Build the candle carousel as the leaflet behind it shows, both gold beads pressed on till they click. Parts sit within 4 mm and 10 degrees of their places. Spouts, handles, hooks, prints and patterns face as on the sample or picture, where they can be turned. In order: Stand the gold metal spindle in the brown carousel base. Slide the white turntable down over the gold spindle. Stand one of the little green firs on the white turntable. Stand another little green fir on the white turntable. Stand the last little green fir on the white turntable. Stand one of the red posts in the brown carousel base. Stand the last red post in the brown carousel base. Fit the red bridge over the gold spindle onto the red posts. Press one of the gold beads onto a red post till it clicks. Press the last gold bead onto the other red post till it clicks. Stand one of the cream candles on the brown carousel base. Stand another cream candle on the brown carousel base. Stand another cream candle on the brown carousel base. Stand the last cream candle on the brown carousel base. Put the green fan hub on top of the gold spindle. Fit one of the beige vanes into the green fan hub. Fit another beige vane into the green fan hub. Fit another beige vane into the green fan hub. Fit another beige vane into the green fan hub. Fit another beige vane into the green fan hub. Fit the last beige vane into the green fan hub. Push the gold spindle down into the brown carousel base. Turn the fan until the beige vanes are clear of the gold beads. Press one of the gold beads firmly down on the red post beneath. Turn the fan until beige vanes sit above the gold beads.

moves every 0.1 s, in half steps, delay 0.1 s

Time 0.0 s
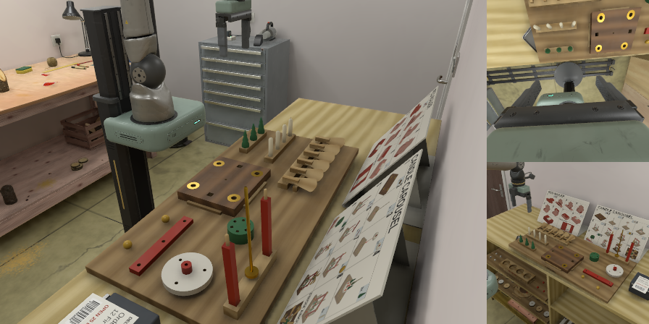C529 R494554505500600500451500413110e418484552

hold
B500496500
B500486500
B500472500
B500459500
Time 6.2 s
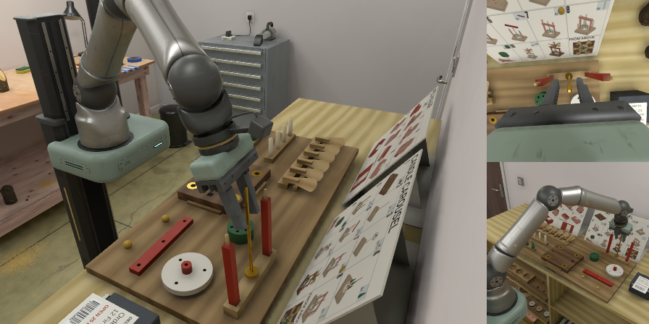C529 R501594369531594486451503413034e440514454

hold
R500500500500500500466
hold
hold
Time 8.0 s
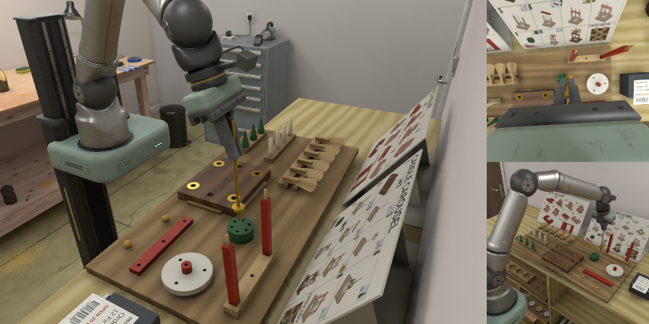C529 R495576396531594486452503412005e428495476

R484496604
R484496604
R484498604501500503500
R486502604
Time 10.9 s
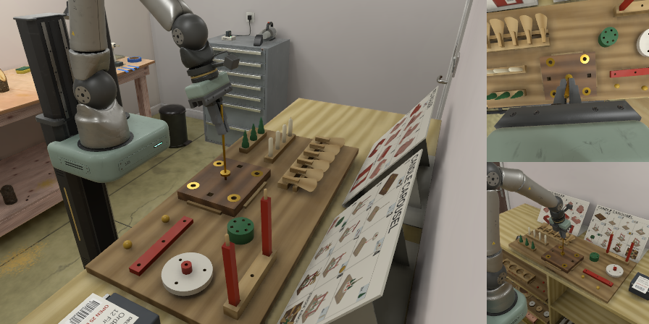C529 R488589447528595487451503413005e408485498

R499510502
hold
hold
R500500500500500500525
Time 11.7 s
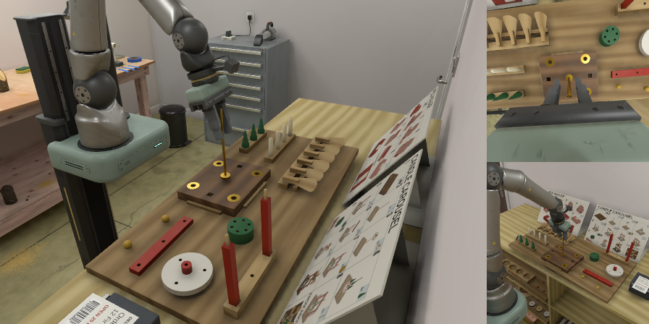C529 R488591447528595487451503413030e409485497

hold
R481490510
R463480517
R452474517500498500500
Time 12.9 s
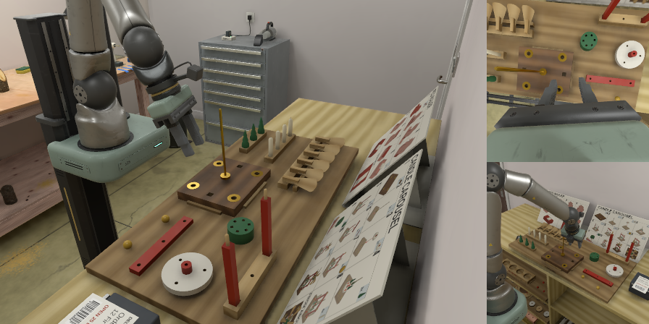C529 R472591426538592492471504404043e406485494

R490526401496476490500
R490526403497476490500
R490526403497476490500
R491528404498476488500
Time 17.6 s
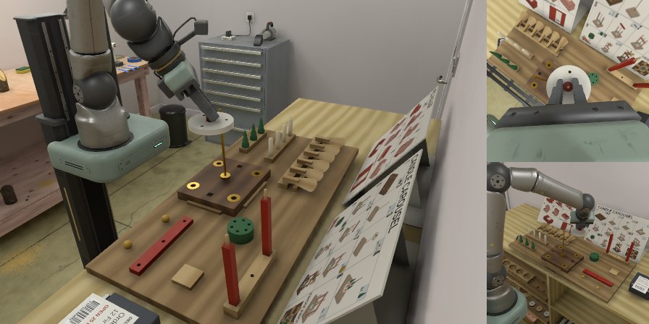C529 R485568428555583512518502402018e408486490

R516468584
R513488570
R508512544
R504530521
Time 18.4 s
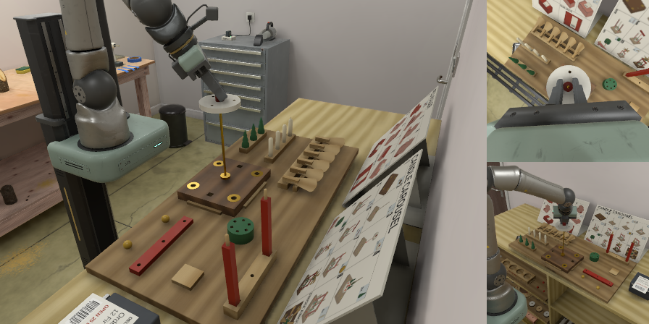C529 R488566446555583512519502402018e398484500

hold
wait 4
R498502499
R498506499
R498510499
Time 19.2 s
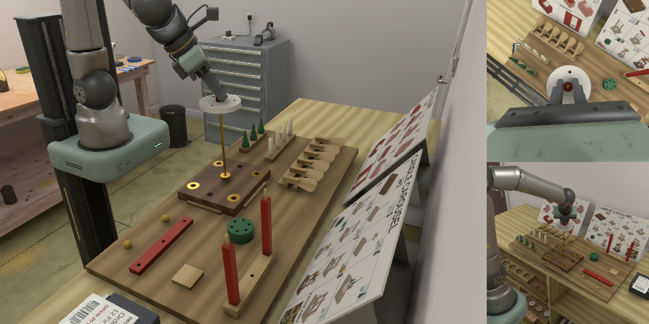C529 R488567446555583512519502402018e398484500

R500512500
R500512500
R500510500
R500508500
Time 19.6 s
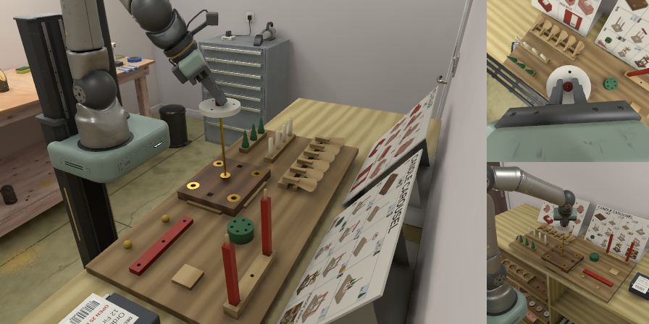C529 R488569446555583512519502402018e399484499

R500506500
hold
hold
R500516500
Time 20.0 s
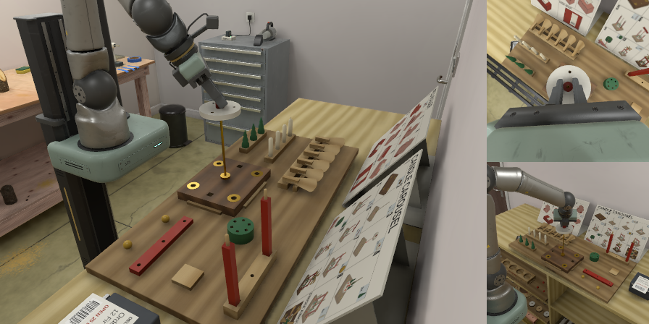C529 R488570446555583512519502402018e399484499

R502534501
R501556503
R500572504
R502582505
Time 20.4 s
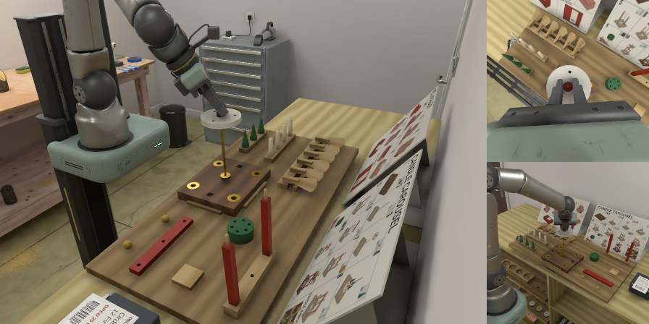C529 R488578447555583513519503402018e402485497

R504586506
R502588505
R502586505
R502580505
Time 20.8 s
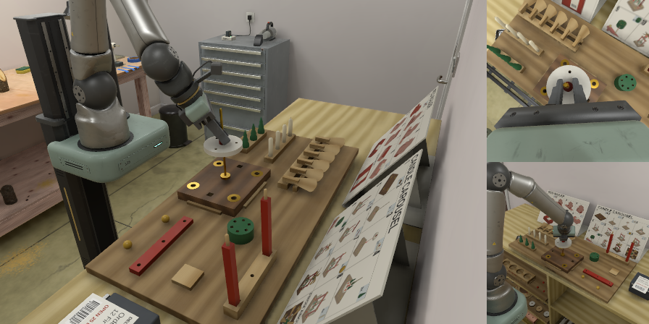C529 R489594448555583513519503402018e412487490

R502574505
R501554503
R499534502
R500516500
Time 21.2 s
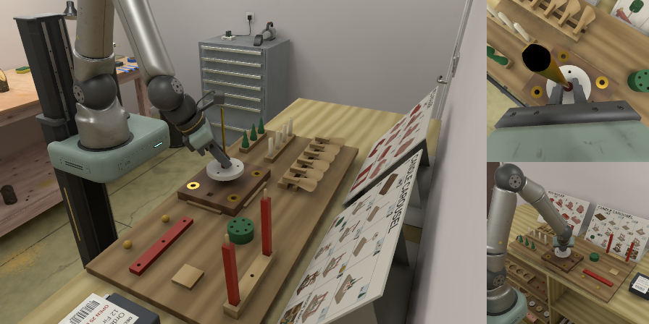C529 R489612449555583513519503402018e422491483

hold
hold
R500500500500500500512
hold
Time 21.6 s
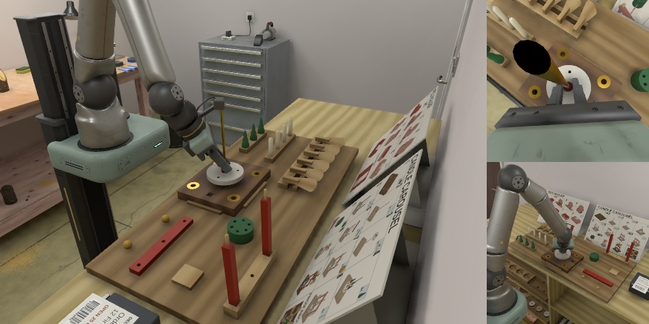C529 R489614449555583512519502402018e423492482

hold
hold
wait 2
R486482497
R472464495
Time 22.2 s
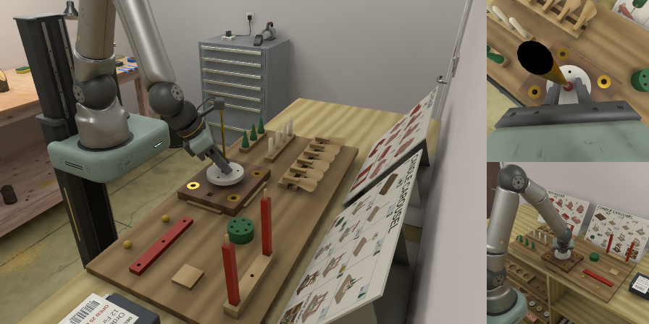C529 R489614449555583513519502402030e423492482

R457452500499498502500
R454452512501496503500
R467462539500492504500
R485478563498486506507
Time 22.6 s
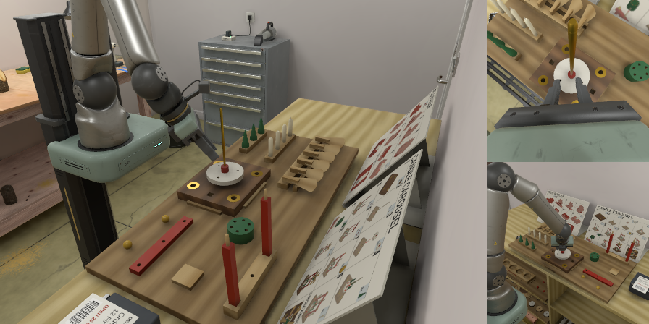C529 R480603450554583514521503402030e413487488

R512488582497482507500
R531494594497480507500
R545498598498480506500
R548500595498480506500
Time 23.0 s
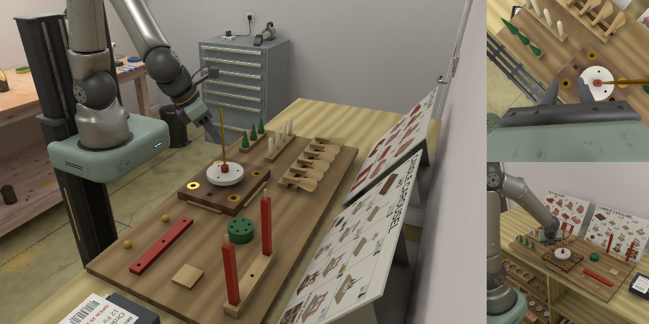C529 R484601469547586518534502406037e406485496

R551504592497480507500
R550510589498480506500
R546522579499484504500
R539532563499488504500
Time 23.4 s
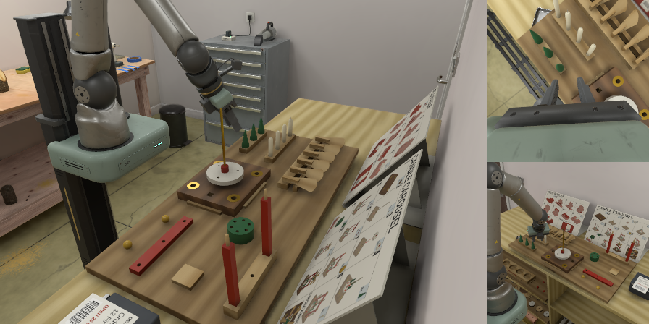C529 R495603489540589523547502412037e411486498

R528538542499492502500
R518538520
R507524505500500500500
hold
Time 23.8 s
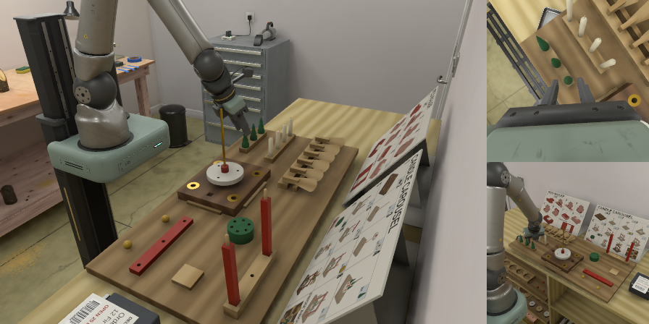C529 R500610496538589524551502414037e421488497

hold
hold
hold
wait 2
R502512501
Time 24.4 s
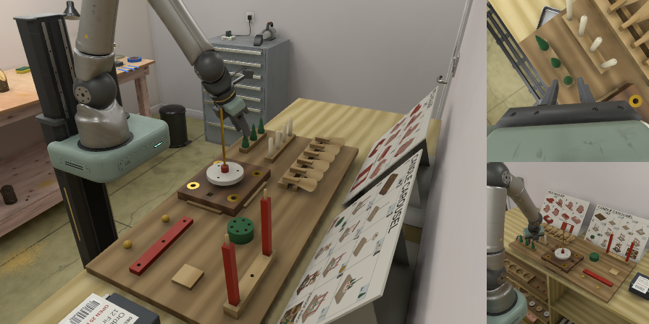C529 R500611497538590524551502414037e422489496

R505524504
R510536506
R511540509e539516490
R509534506e533514492
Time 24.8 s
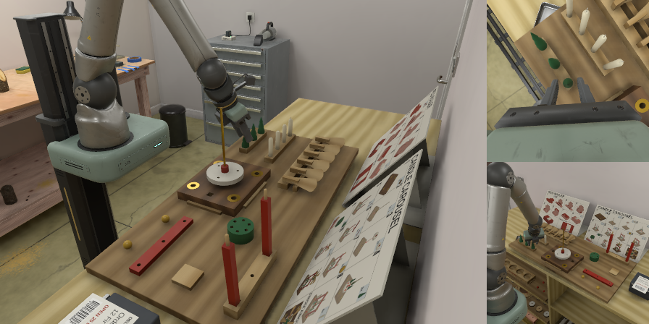C529 R501616497538589524551502414037e426490495

R505524504
hold
R502504501
hold
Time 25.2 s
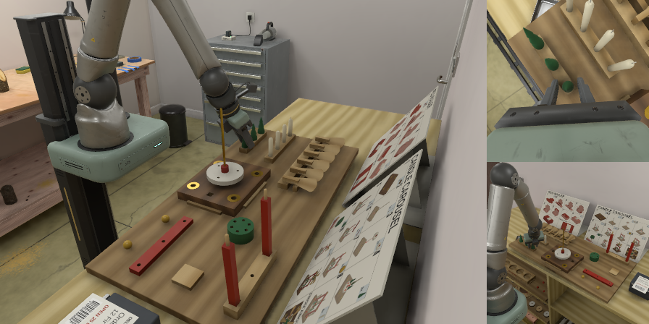C529 R503621498538590524551502414037e432493493

R500500500500500500463
hold
hold
hold
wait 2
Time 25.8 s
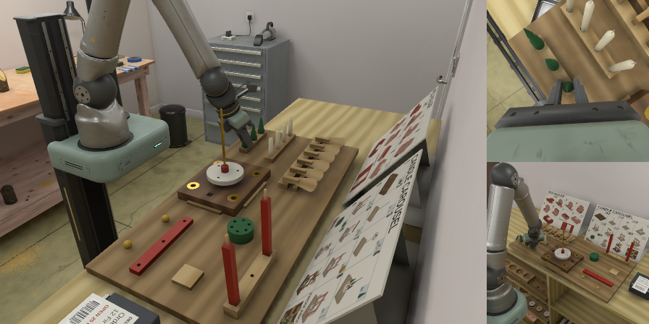C529 R503621498538589524551502414022e432493493

R499480497
R496458494
R482450480
R469454464
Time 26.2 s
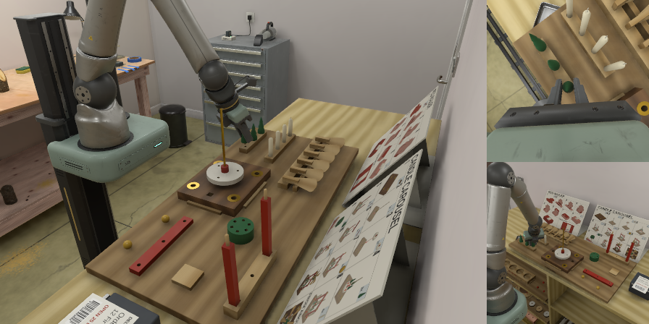C529 R502615497538589524551502414022e428491495

R456464443501500498500
R444474430
R438480423
R439484421
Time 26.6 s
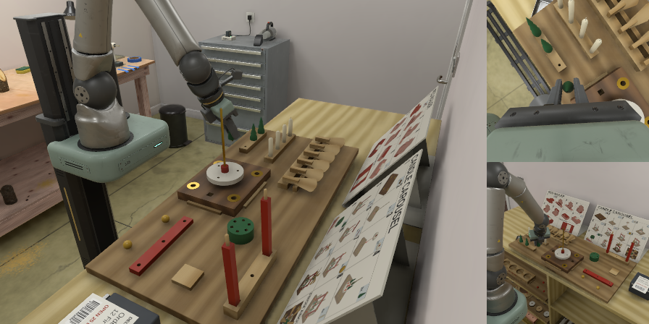C529 R491608484539589524551501414022e417487495

R444486419
R450488415
R461488409500498500500
R478490405500496500500
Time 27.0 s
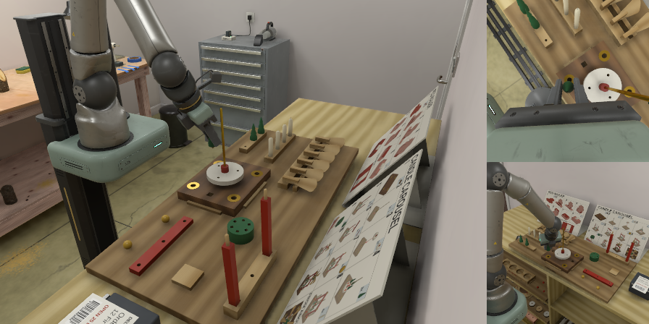C529 R479605466539589525551501414022e411486493

R499494407500494500500
R515500414499494502500
R531510435499494502500
R539520457500494500500
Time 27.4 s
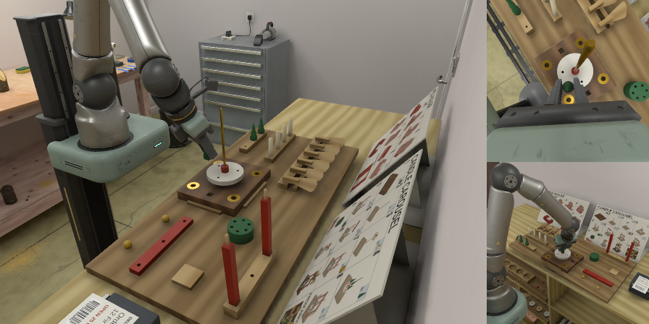C529 R479604448537589526555502416022e417489485

R530530480
R514534493
R503522499
R500508500
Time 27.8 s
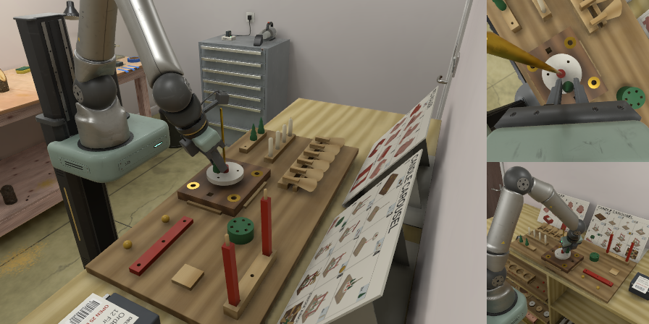C529 R485610442536589527557502418022e425493477

hold
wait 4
R502502501
R502508501498500499500
R502512501e510504502
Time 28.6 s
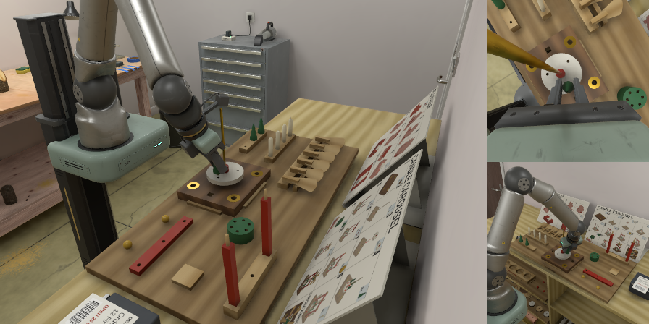C529 R485611442536589527557502418022e425494477

R500512500
R500510500
R500510500
R502510501
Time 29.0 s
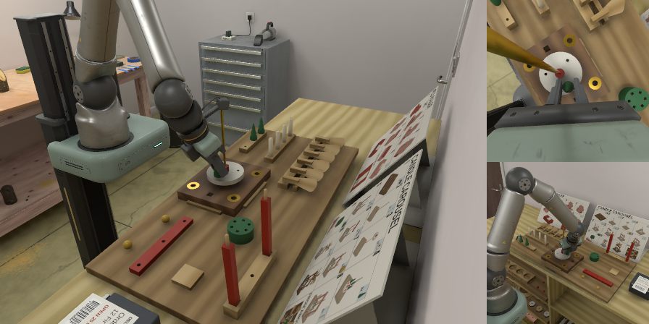C529 R485613442537589527557501418022e427495477

R500508500
hold
hold
R502500501500498500510
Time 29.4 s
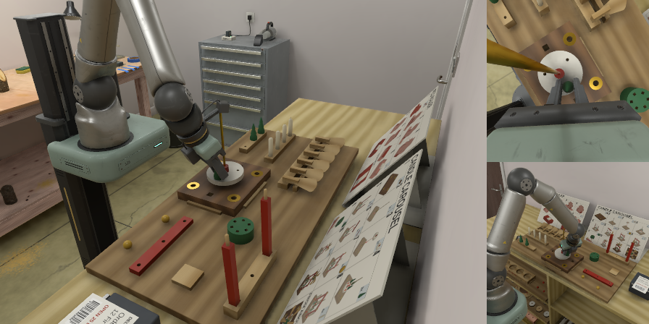C529 R485615442537589527557501418022e428495476

hold
R500500500
hold
hold
R498496499
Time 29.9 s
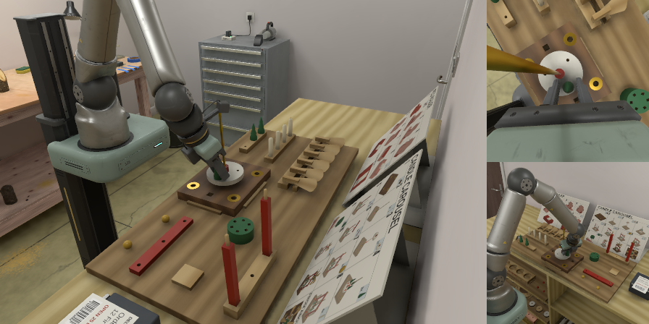C529 R485615443537589527558501418032e428495476

R493478495
R484456491500502500500
R475438492500506500500
R469430503500510500500
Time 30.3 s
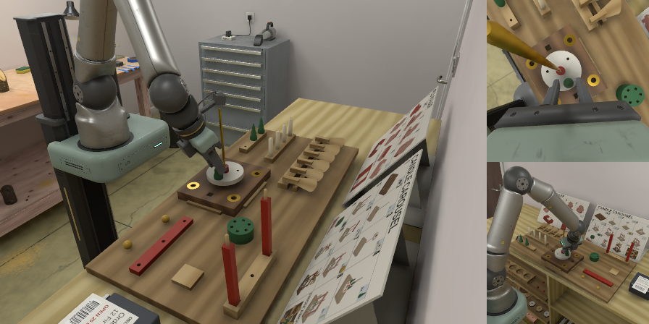C529 R483608441537589526556501417032e425493478

R472442532499520502500
R482460562499528504506
R496480585500530504500
R511494595501530503500
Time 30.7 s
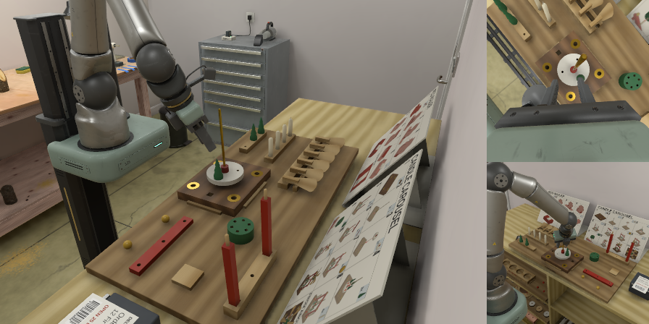C529 R478597450539590519542501409038e411487490

R527502599499530502500
R538504599499528504500
R544506595500528504500
R546508594501528503500
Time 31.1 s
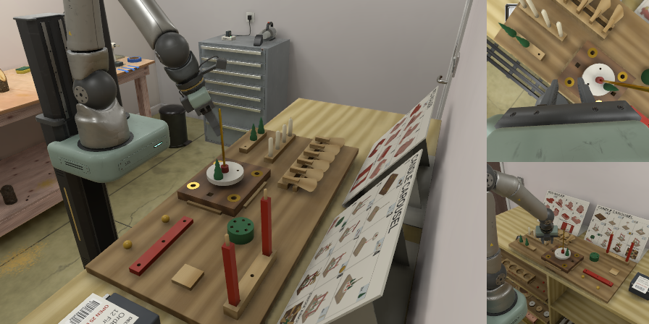C529 R484597472540591510521501402038e402484500

R546508594501526503500
R549510593501526503500
R550514589502528501500
R549518587504526501500
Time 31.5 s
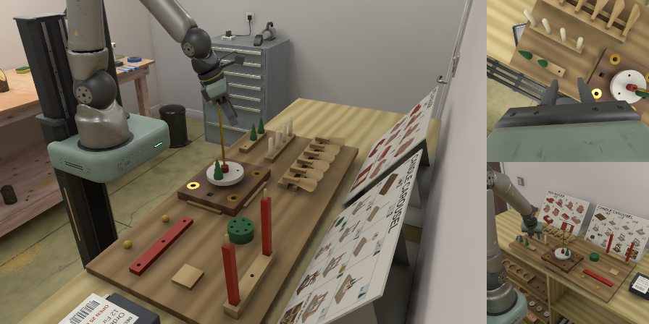C529 R495600492540592502501501400038e404484503

R547526577504522501500
R544538563501520503500
R534542539500514500500
R521542517
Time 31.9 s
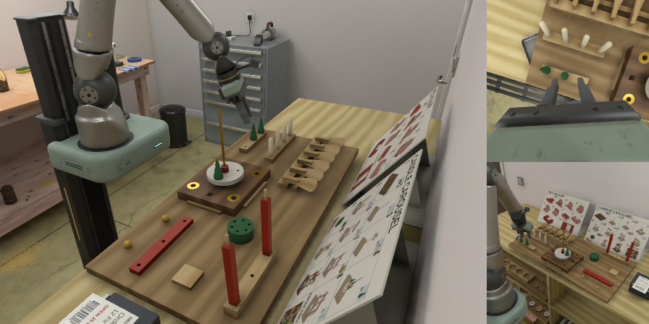C529 R505606508538592497486502401038e417487506

R508526501
R503508499
R501500498
hold
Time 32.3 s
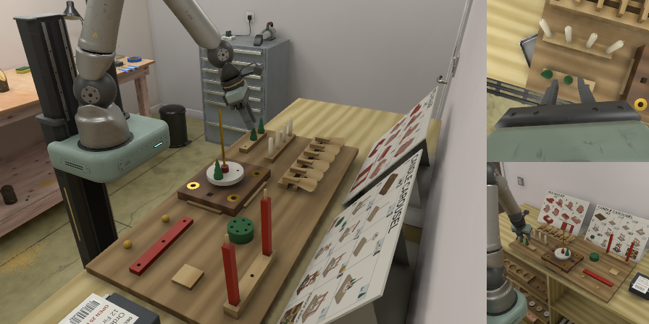C529 R506611509539592496484503401038e424489508

hold
hold
R502512501
R506524500
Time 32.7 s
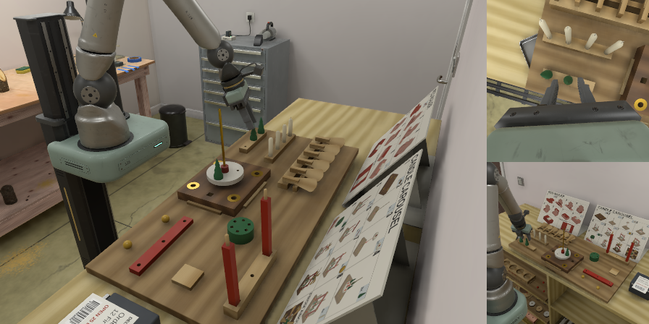C529 R507611509539592496484503401038e424489508

R511534500501502503500
R512538498
R509534499
R506522500
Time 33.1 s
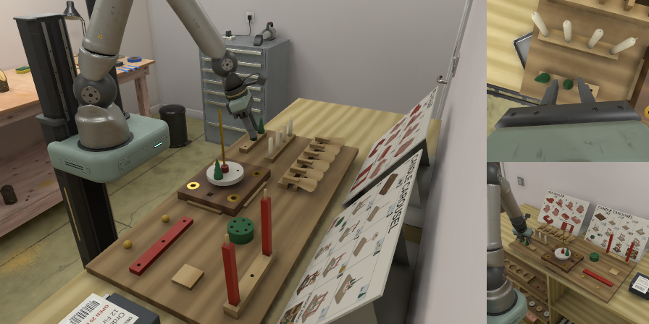C529 R509619509538593496483503401038e431492509

R504510500
hold
hold
R500500500500500500462
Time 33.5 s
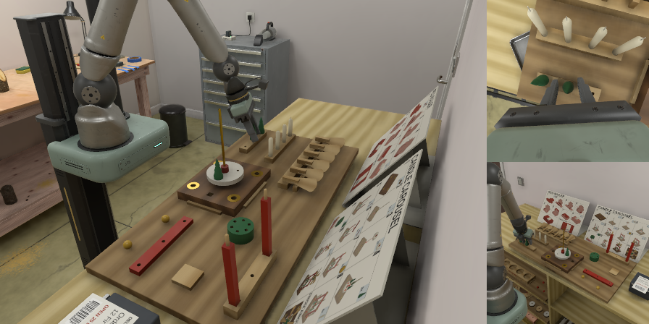C529 R510621509538592496483503401038e434493509

hold
hold
hold
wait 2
R498478499
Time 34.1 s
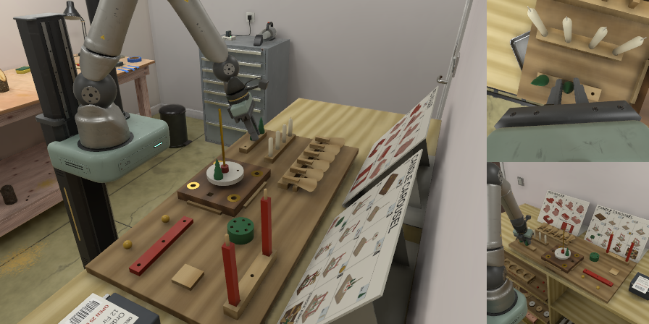C529 R510621509538592496483503401021e434493509

R496456494
R486446475500506500500
R478450452502514501500
R467458433502522501500
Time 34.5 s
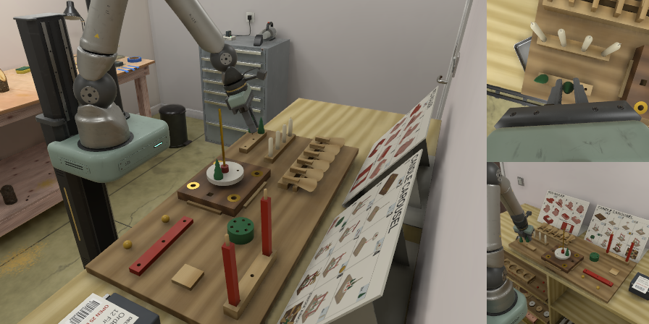C529 R508613506538592496482503402021e427490507

R458468416502528501500
R455476409502530501500
R453482403501532503500
R453486403501534503500
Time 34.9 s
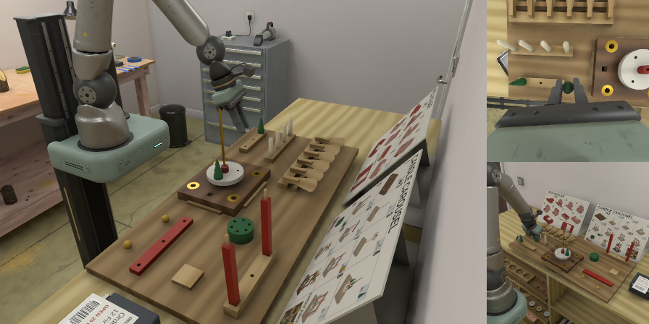C529 R499605486536593489460505408021e416487503

R453488403500534500500
R452492405500534500500
R456498407500534500500
R468510418502528501500
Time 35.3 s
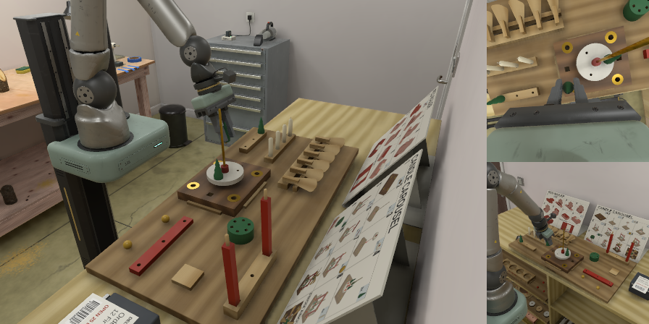C529 R488603466532593482438506422021e409485501

R481522434502520501500
R490532459500512500500
R496536483498506499500
R500524496
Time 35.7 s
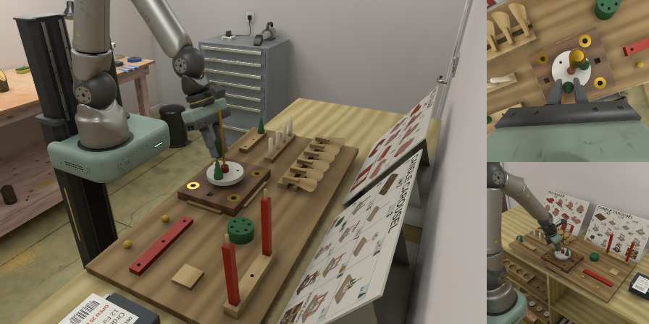C529 R484608454529593478428506431021e414486497

hold
hold
hold
hold
hold
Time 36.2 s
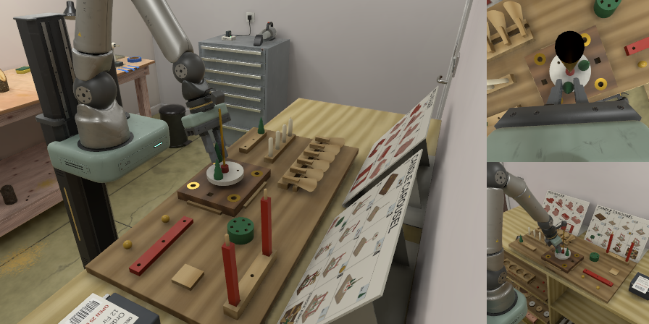C529 R484610453529593478428506431021e416487497

hold
R502502501
R502508501
R503512499502500501500
R503512499
R502510501
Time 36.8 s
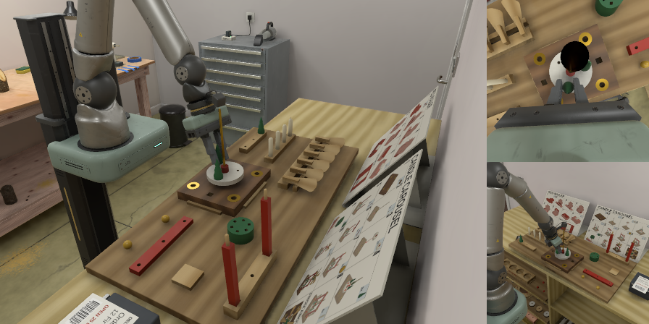C529 R485612453529593478428506431021e418488496

R501510503
R500512500
R500508500
hold
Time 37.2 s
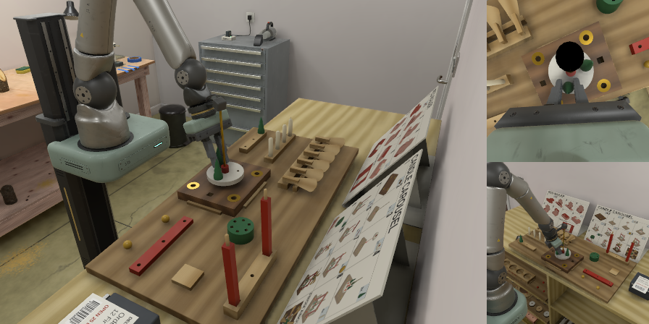C529 R485614453529593478428506431021e420488495

hold
R500500500500500500510
hold
hold
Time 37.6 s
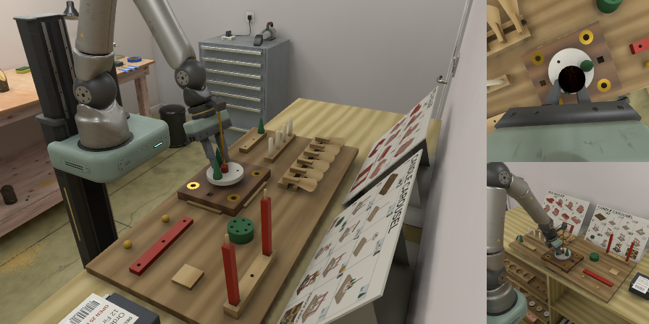C529 R485614453529593478428506431031e420488495

hold
R493480506
R488458513
R486442524500504500500
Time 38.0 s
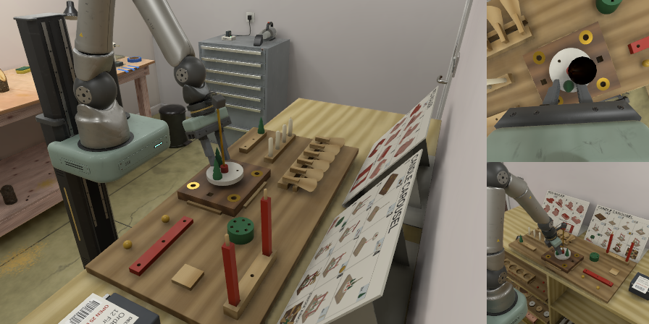C529 R484611454529593478428506431031e418488496

R489438537500510500500
R501452556497518501500
R515470571497526501506
R532484580497532501500
